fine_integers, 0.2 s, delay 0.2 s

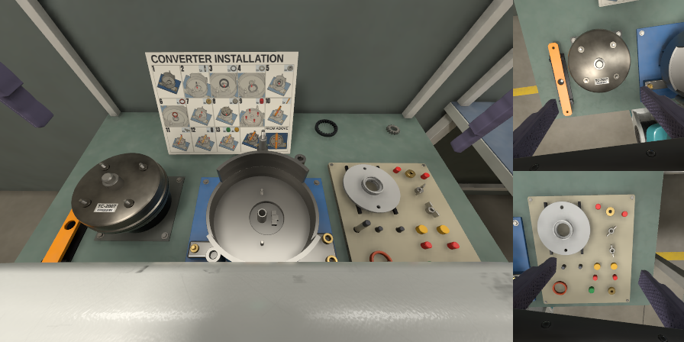R 357 -442 248, -1 0 -100, -18 -98 1, 128. L 324 338 355, 0 0 -100, 0 -100 0, 128. Base. Head 0 57. Camera 140 0 513, 54 0 -84, 0 -100 0
35678,-44237,24791,31248,-2781,-173,12800,32418,33834,35488,31398,8,3,12800,0,0,0,-16,9999

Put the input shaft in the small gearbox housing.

32194,-44653,19526,31267,-4606,-756,12800,32413,33826,35497,31411,6,8,12800,-1,0,1,5,9994
